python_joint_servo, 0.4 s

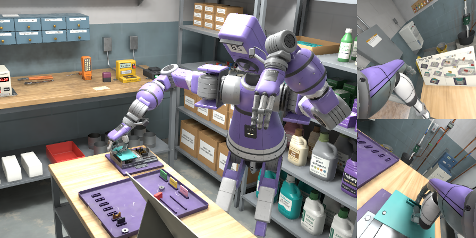R joints 122 131 -118 124 42 -42 51, 251 -541 57, 2 -2 -100, 80 -60 3, 1, tips 18 34 106, 19 56 107, 7 45 63, -10 42 57. L joints 126 25 -47 84 59 -114 43, 569 123 454, 0 0 -100, -100 0 0, 96, tips 15 12 123, 21 -106 124, 4 -106 125, -13 -107 122. Torso joints 413. Base. Camera 1639 302 834, -87 -35 -35, -39 92 4
right.servo_j([2.128, 2.284, -2.059, 2.172, 0.733, -0.742, 0.898])
right.gripper.move(0.001)
right.move_thumb(0.018, 0.034, 0.106)
right.move_index(0.019, 0.056, 0.107)
right.move_middle(0.007, 0.045, 0.063)
right.move_ring(-0.010, 0.042, 0.057)
left.servo_j([2.199, 0.434, -0.823, 1.474, 1.028, -1.986, 0.751])
left.gripper.move(0.096)
left.move_thumb(0.015, 0.012, 0.123)
left.move_index(0.021, -0.106, 0.124)
left.move_middle(0.004, -0.106, 0.125)
left.move_ring(-0.013, -0.107, 0.122)
torso.move(0.413)
base.move(0.000, 0.000, 0.000)

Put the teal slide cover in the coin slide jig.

right.servo_j([2.138, 2.286, -2.077, 2.171, 0.705, -0.740, 0.908])
right.gripper.move(0.000)
right.move_thumb(0.018, 0.041, 0.102)
right.move_index(0.019, 0.050, 0.104)
right.move_ring(-0.010, 0.043, 0.056)
